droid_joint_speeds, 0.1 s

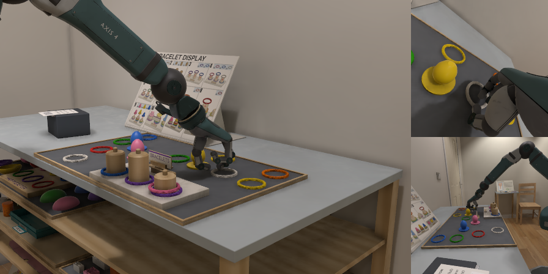R joints -19 34 98 11 0, 643 218 818, 0 0 -100, 95 33 0, 6, tips 18 32 107, 18 62 108, 7 43 74. Torso joints 488. Base. Camera 551 -781 1135, 7 97 -23, 100 -7 0

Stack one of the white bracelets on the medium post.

[-0.01, 0.06, 0.07, -0.13, 0.01, 0.94, 0.000, 0.000, 0.000, 0.000, 0.000, 0.000, 0.000, 0.000, 0.000, 0.000, 0.000, 0.000, 0.00]
